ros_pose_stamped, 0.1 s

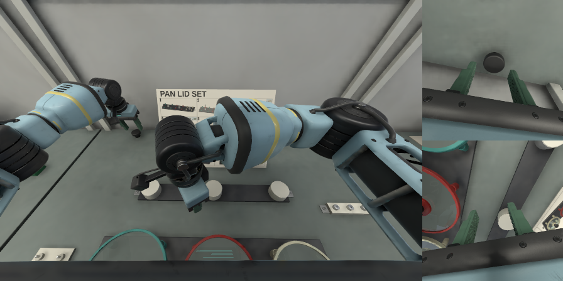R 330 51 123, 0 0 -100, 86 51 0, 52. L 687 366 60, 17 -1 -99, 2 100 0, 57. Base. Head 0 46. Camera 180 0 495, 70 0 -72, 0 -100 0
right_pose: {position: {x: 0.3299, y: 0.0507, z: 0.1227}, orientation: {x: -0.495, y: -0.869, z: 0.001, w: 0.001}}
right_gripper: {position: 0.0521}
left_pose: {position: {x: 0.6874, y: 0.3665, z: 0.0603}, orientation: {x: 0.007, y: 0.997, z: -0.002, w: 0.083}}
left_gripper: {position: 0.0569}
base: {forward: 0.0000, left: 0.0000, turn_left: 0.000}
head: {pan: -0.001, tilt: 0.802}

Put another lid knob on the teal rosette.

right_pose: {position: {x: 0.3299, y: 0.0507, z: 0.1227}, orientation: {x: -0.496, y: -0.868, z: 0.002, w: 0.001}}
left_pose: {position: {x: 0.6894, y: 0.3675, z: 0.0503}, orientation: {x: 0.007, y: 0.996, z: -0.002, w: 0.083}}
